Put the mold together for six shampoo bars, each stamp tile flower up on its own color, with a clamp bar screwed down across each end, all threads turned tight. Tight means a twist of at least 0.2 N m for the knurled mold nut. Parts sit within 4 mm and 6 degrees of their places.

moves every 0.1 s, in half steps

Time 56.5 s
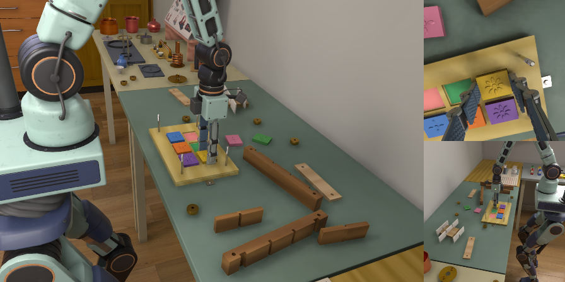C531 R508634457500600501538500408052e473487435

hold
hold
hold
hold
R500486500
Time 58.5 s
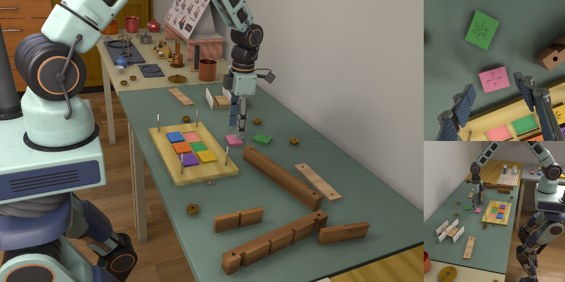C531 R529629488500600500521500402071e480498449

R498514500
R498528500500498500500
R498536500
R498532500500498500500
R500520500
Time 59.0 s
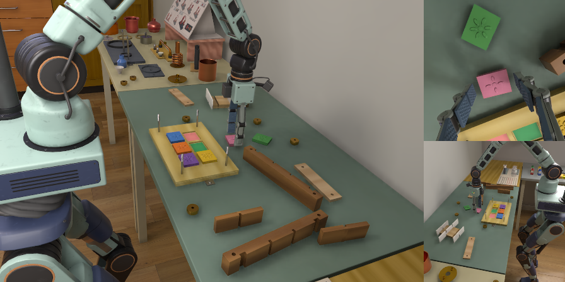C531 R529635488500600500522500402071e482501451

hold
R500502500
R500500500500500500460
R500500500500500500460
R500500500500500500460
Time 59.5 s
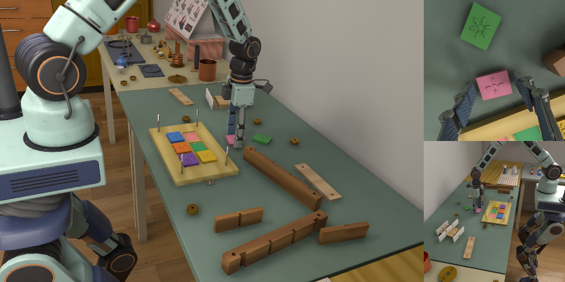C531 R529637488500600500523500403064e483502451

R500500500500500500460
R500500500500500500460
R500500500500500500490
R500500500500500500490
R500500500500500500490
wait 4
R494486499
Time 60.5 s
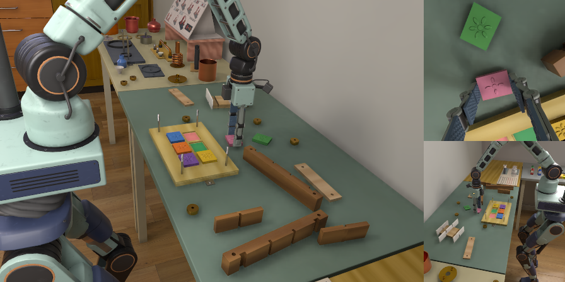C531 R529637488500600500523500403052e483502451

R484468500500498500500
R454444501500494500500
R420428499500488500500
R392448497500484500500
R384484496498484502500
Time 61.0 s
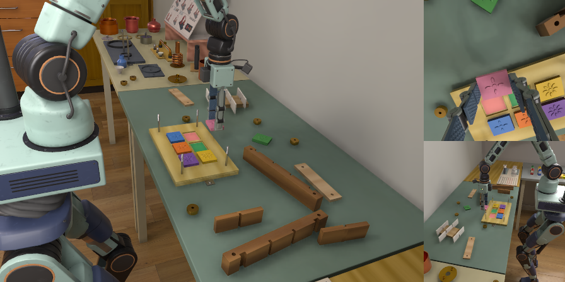C531 R509624487501600501532501405052e469489446

R398516498498486502500
R428532498500490502500
R460526499
R486512500500498502500
hold
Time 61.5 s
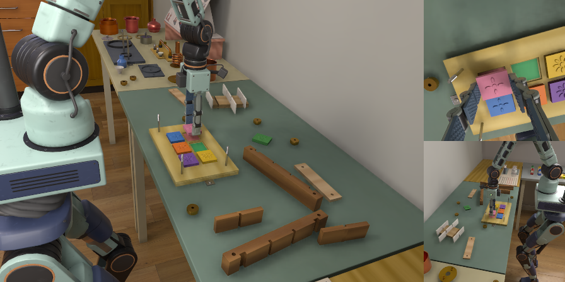C531 R495629487500600500538500407052e464487447

R500500500
hold
hold
R500502500
R500506500
R500512500
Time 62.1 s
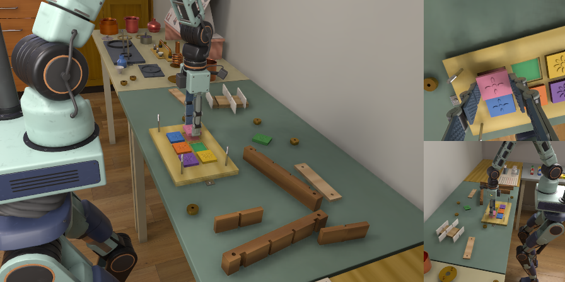C531 R495630487500600500538500407052e464488448

R500518502
R500520502
R498518500
R500512500
R500508500
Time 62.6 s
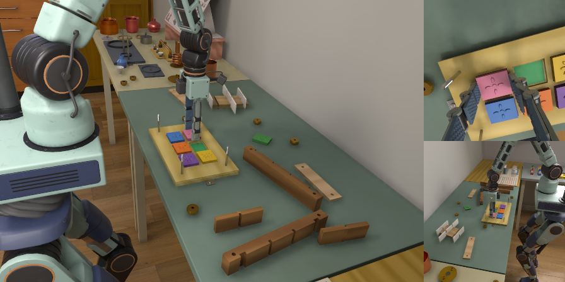C531 R495634487500600500538500407052e466490450

hold
hold
R500502500500500500510
R500502500500500500509
hold
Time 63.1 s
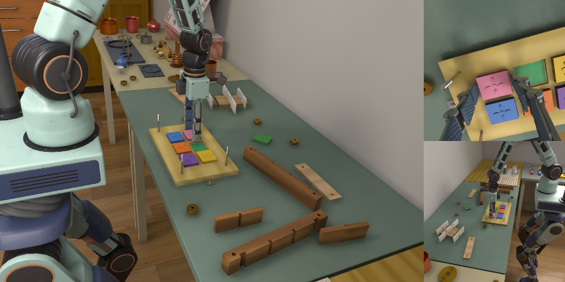C531 R495634487500600500538501407061e466490450

hold
hold
hold
R500488500
R500470498
R504440498500502500500
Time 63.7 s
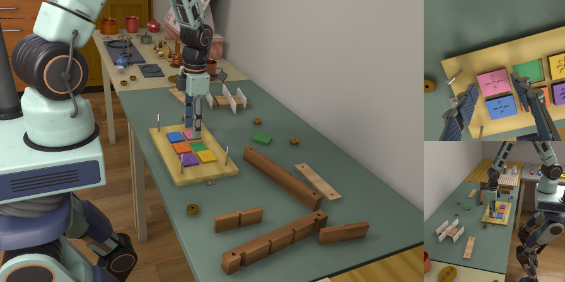C531 R495630487500600500538500407061e465488449

R516416502500506500500
R548420506500520500500
R582442508498536500500
R609470511498550502500
R628492511500558500500
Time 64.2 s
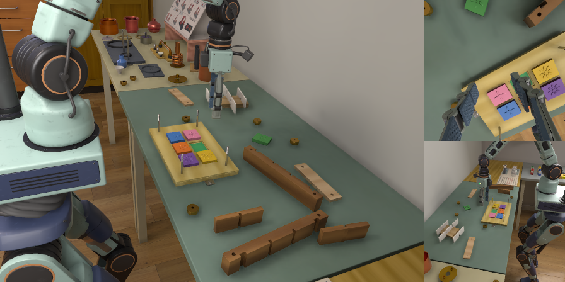C531 R512614489500600500513500401061e464486444

R632518512500560498500
R632536512500558498500
R627556513500556498500
R612566509500550498500
R582556506500538498500
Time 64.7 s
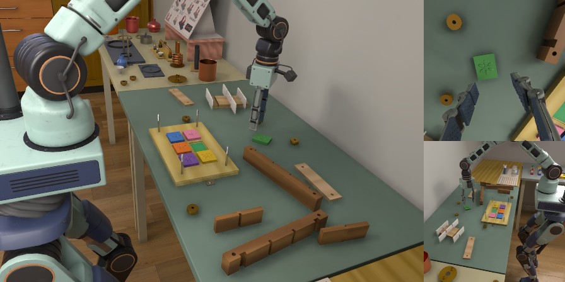C531 R548626492499600499458499409061e484505455

R548536504500522496500
R520514502
R504504502502502498500
hold
R500500500
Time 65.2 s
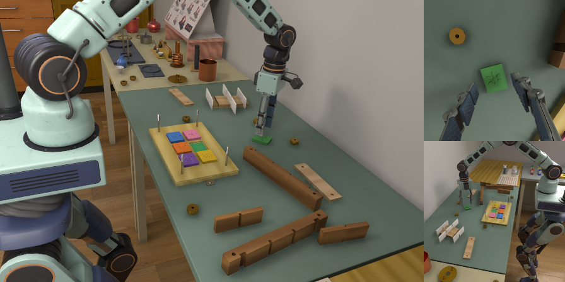C531 R552629492499600500452500412061e488511457

hold
R500506500
R500514498
R500526498
R500534500
R498530500
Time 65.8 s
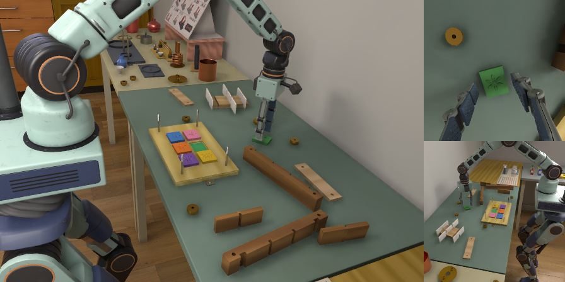C531 R552634492499600500452500412061e489514457

R500518500
R500508500
hold
hold
R500498500500500500460
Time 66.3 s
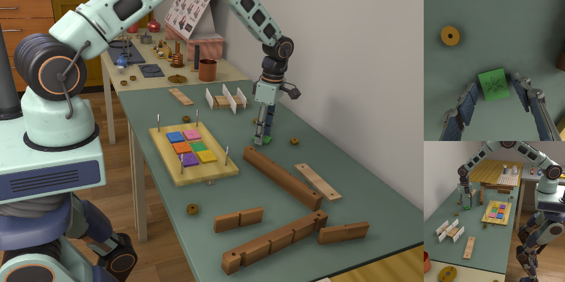C531 R552636492500600501452500412061e490515458

R500498500500500500460
R500500500500500498460
R500502500500500500460
R500500500500500500460
R500500500500500500490
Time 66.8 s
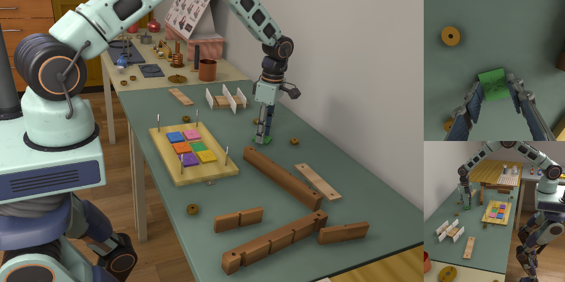C531 R552636492500600501452500412042e490515458

R500500500500500500490
R500500500500500500490
hold
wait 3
R498486500
R492470497500502500500
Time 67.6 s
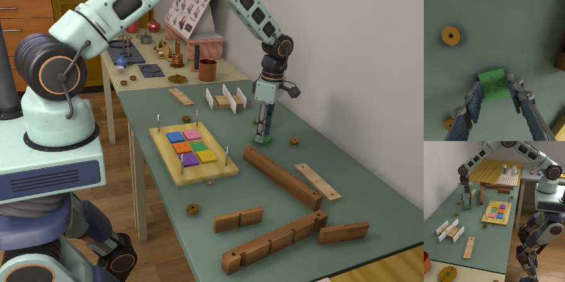C531 R552635492500600501452500412042e489514458

R467442488500512500500
R438428477500524500500
R408440463498536500500
R386468456498544502500
R379490453498548502500
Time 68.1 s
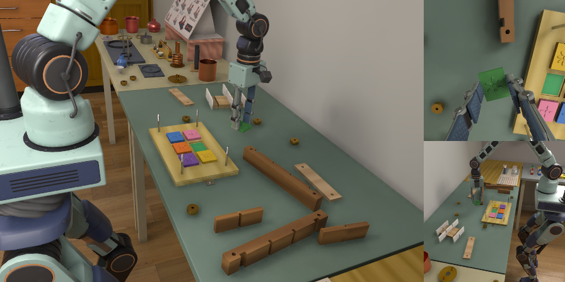C531 R529621483501600501428501430042e473495452

R379500451500548502500
R383512454500544502500
R392524457498542502500
R423530469498530502500
R456528483500518502500
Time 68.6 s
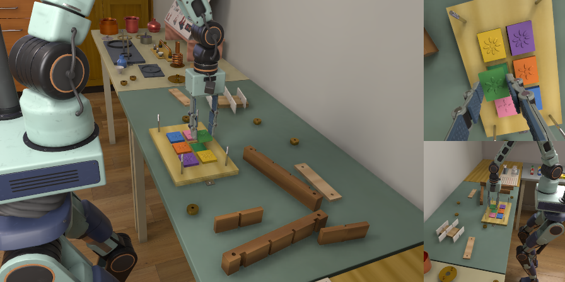C531 R503626473501600501408501460042e457485448

R483516492
hold
hold
hold
R500504500
R500506500
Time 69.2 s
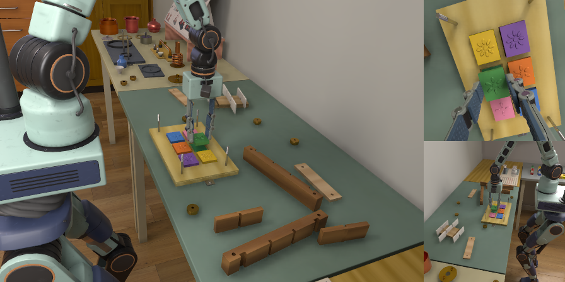C531 R501628472500600501408500462042e458486449

R500512500
R502516500
R502520500
R500520502
R500514502
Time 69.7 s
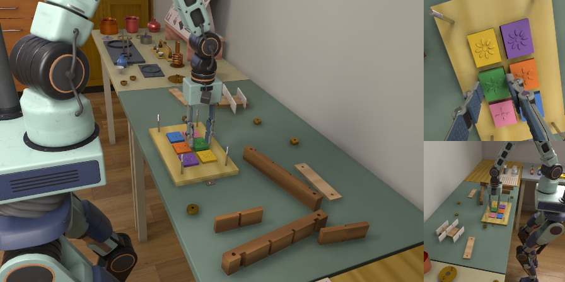C531 R502633472500600500408500462042e461488451

R500508500
hold
hold
R498502500
R498498500
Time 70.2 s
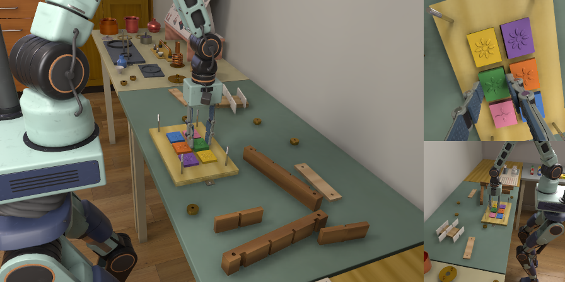C531 R502633472499600500408500462042e461488451

R500496500
hold
hold
R500498500
hold
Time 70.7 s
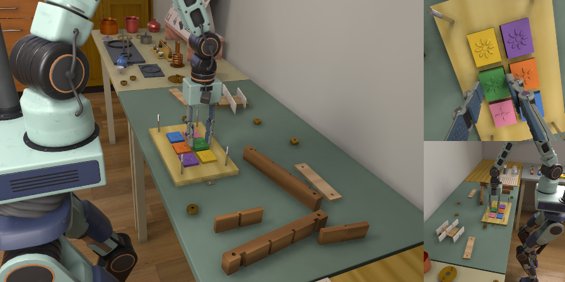C531 R502632472500600501408500462042e460488451

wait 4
R500502500
R500504500
R500508500
R500508500
hold
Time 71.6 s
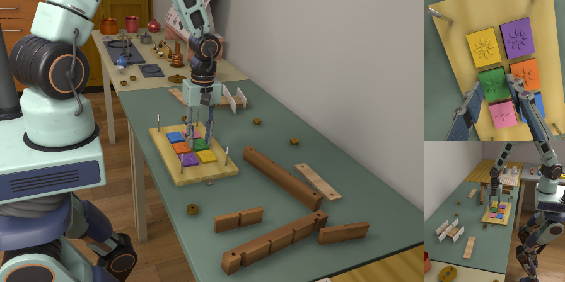C531 R501633472500600501408500462042e461488452

R500502500
hold
hold
R500502500500500500510
R502502500500500500505
hold
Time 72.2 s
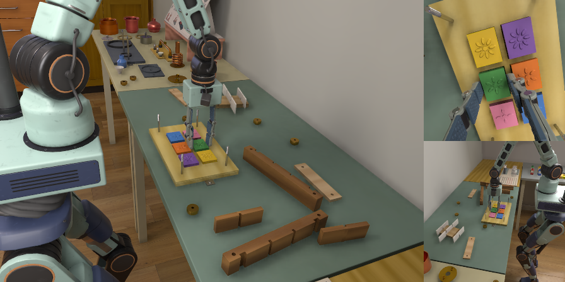C531 R502634472500600501408500462047e461489452

hold
hold
R500500500
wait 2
R500496500
R500490500
R500480498
R503468490500496500500
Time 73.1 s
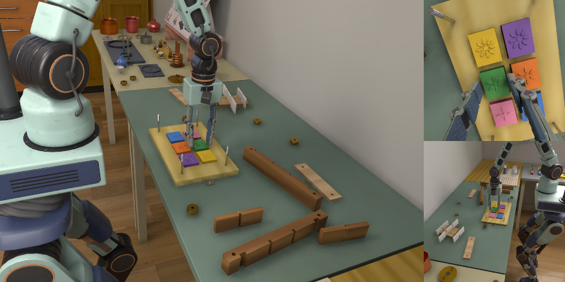C531 R502632472500600501408500462047e460487451

R514440469500482500500
R529418443500466500495
R543426412500452500500
R551450391498442502500
R556476382498436502500
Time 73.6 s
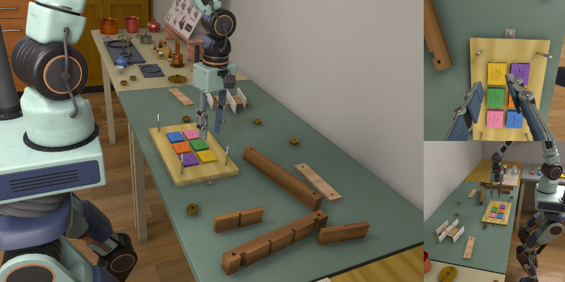C531 R511614454500600501427501432042e456479433

R557492380500434500500
R557500380500434500500
R557502380498432500500
R556502382498432500500
R556500382498434500500
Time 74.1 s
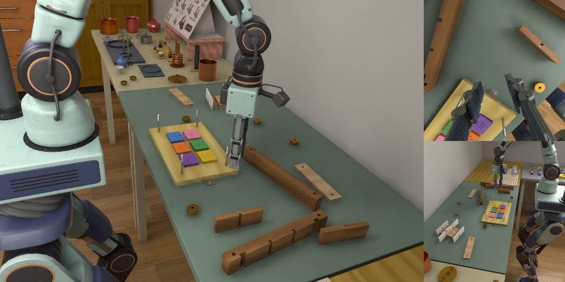C531 R525613424500600501475501403042e466480420

R556500384498434500500
R558504382498434500500
R556518386500436498500
R551532395500440498500
R538538420498454500500
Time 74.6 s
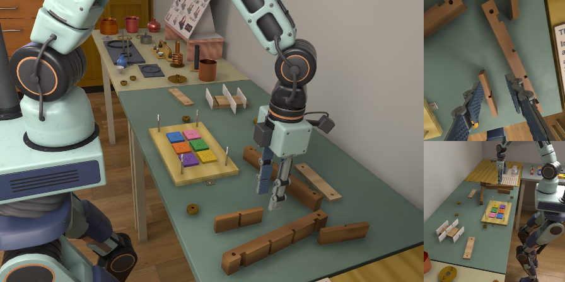C531 R542617390500600501539501408042e479488405

R524534448498470500500
R513520479498486498500
hold
R500500500
hold
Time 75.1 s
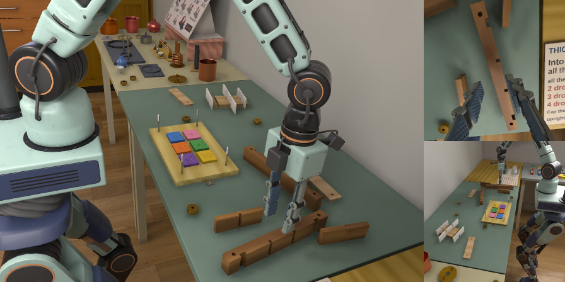C531 R545622383500600500552500414042e484491401

hold
hold
R504506498
R509514495
R509528495
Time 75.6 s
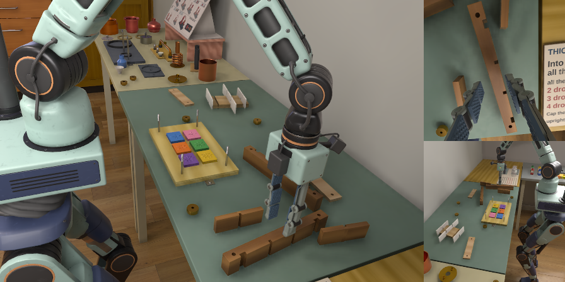C531 R546624382500600500552500414042e485492401

R507540495500498500500
R502546496
R500544498
R500532502
R500518502
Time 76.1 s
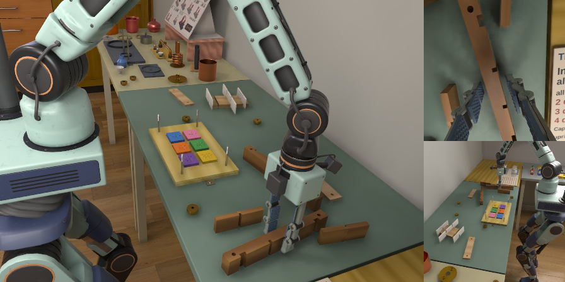C531 R547634381500600500552500415042e492498399

hold
hold
R502500500500500500460
R502500500500500500460
R500500500500500500460
R498500500500500500463
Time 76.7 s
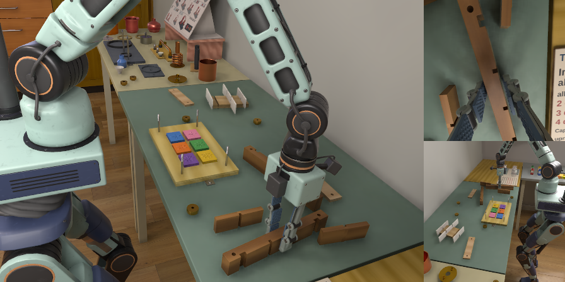C531 R547635381500600500552500415031e492499399

R500500500
hold
hold
hold
R498486502
R495468507500496500500
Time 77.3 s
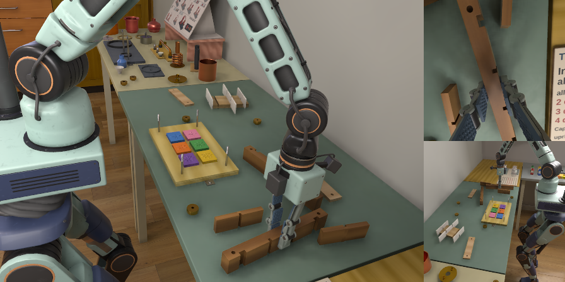C531 R546633382500600500553500415023e491498399

R479438528500486500500
R458412551502476500500
R439404575500464500500
R424416594500454502500
R420448601500450502500
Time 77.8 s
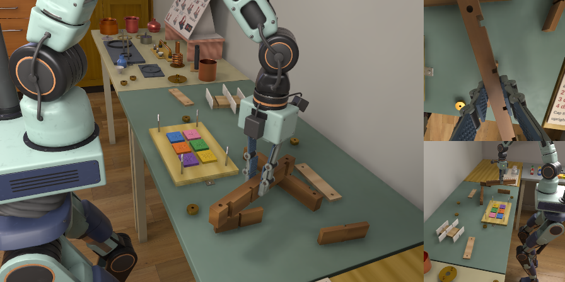C531 R534613397501600500573499432023e471482406

R415476603502448502500
R415494605502448502500
R415500605502448502500
R417500605502448502500
R419500603502450502500
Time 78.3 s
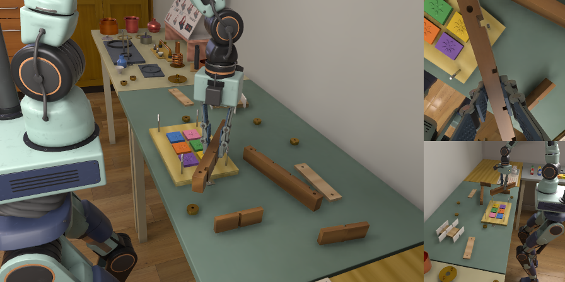C531 R509610428501600500598499479023e453475413

R417500603500450502500
R415500603500448502500
R419498603502450502500
R422500601504452502500
R431502589502458502500
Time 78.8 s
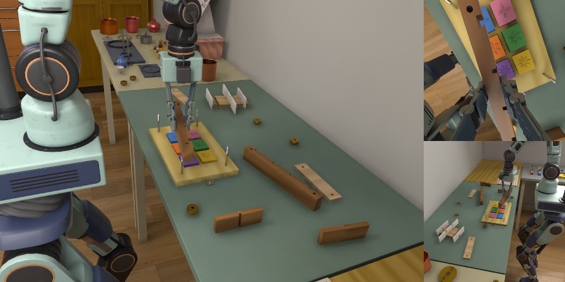C531 R486610456501600499597500525023e444473418

R443506570502466502500
R469508543502480502500
R488510519502492500500
R497506506502498500500
R500502502
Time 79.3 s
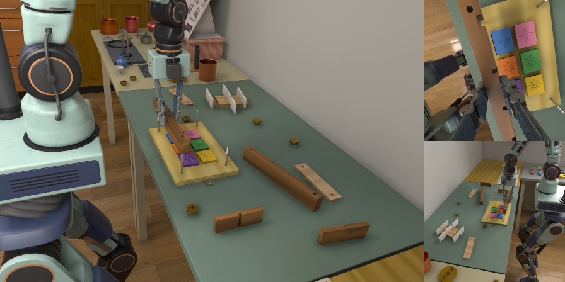C531 R480612464500600500592500538023e445474421

hold
hold
R500502500
R500504500
R500510500
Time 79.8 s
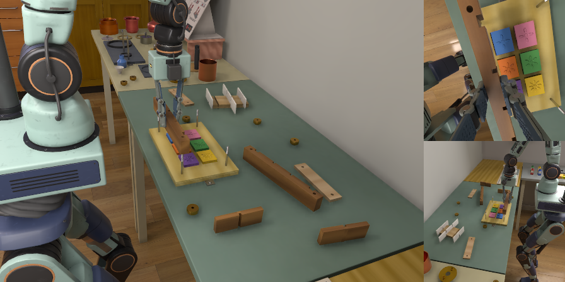C531 R480613464500600500592500538023e445474422

R498516500
R498518500
R500512500500498500500
R500506498
R500502500
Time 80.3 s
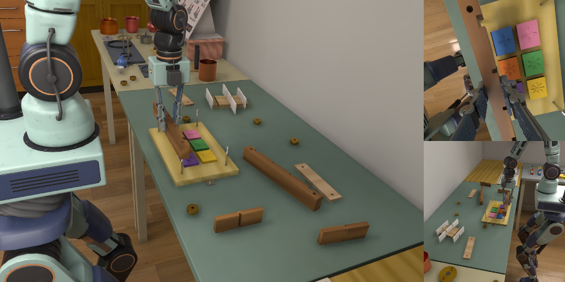C531 R480616464500600500592500539023e449475423

R500500500
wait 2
R500502500
R500504500
R500510500
R500516500
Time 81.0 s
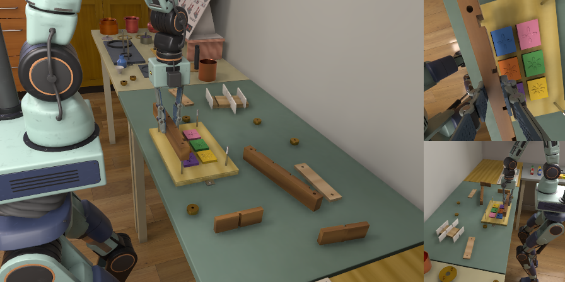C531 R480618464500600500592500539023e450475424

R500520500
R500520500
R500514500
R500506500
R500502500
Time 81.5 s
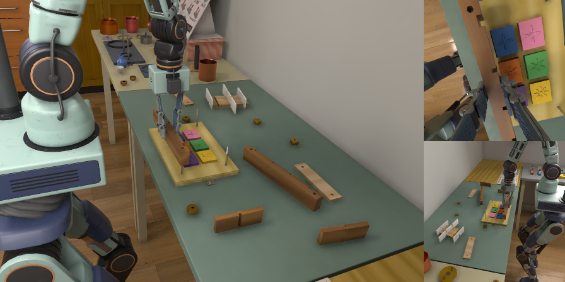C531 R480622464501600499592500539023e454477427

hold
hold
R500496500
R500492500
R500492500
hold
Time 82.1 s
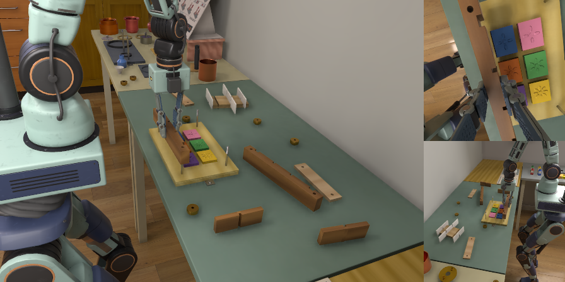C531 R480621464500600500592500539023e453477426

R500498500
hold
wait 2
R496498502504500502500
R494498501506502503500
R496498502
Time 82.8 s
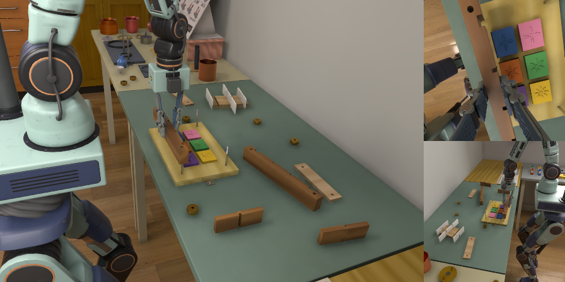C531 R480621464500600502592500538023e453476425

hold
hold
R500500500
R502500500
R506498497
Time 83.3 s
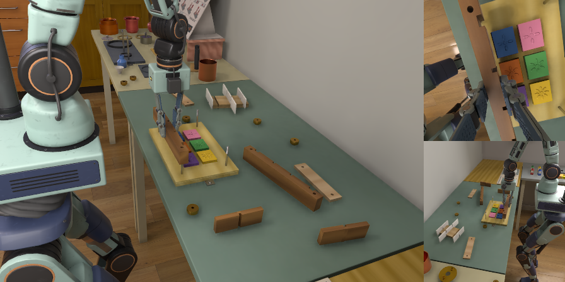C531 R480621464499600502593500538023e453476425

R509498495
hold
R504500498
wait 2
R502498500
R500500500
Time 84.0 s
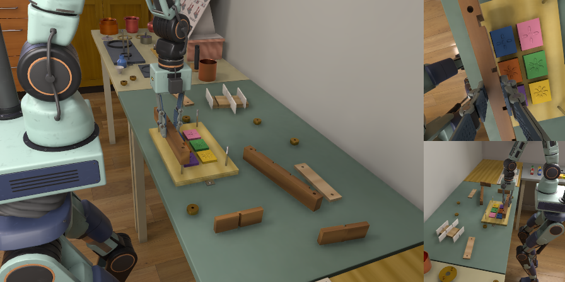C531 R481621463499600502592500538023e454476424

R498500502
hold
R498502502
R498506500
R498508498
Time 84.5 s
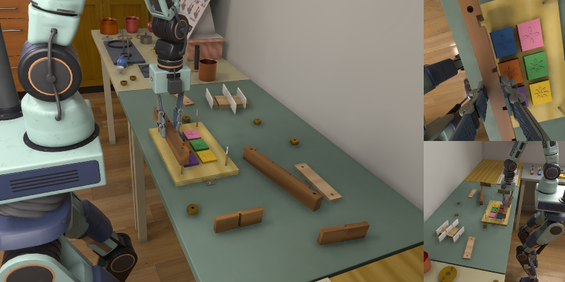C531 R480621464499600502593500538023e454477425

R500506500
R500502500
hold
hold
R500502500
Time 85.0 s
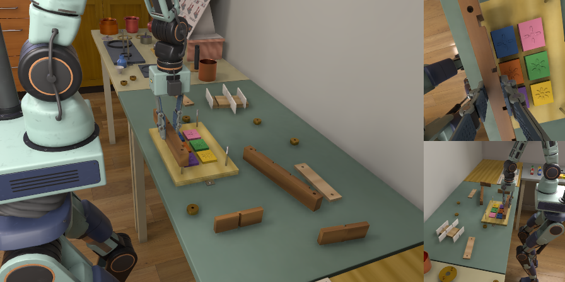C531 R480622464499600502593500538023e455477425

R500508500
R500520500
R500530500
R498534500
R500528500
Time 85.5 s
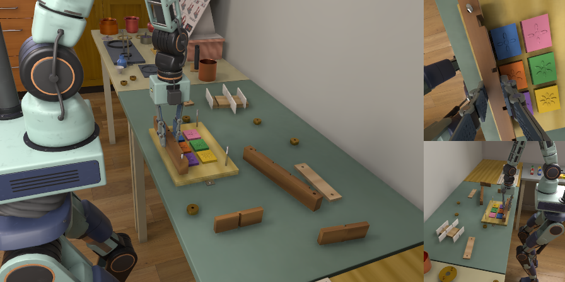C531 R480629464499600502593500538023e461480430

R500518500
R500510500
hold
hold
hold
R500504500500500500512
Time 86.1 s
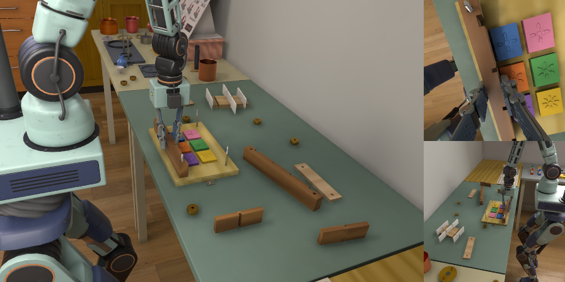C531 R480631464499600502593500538023e463481432

hold
R500502500
hold
hold
hold
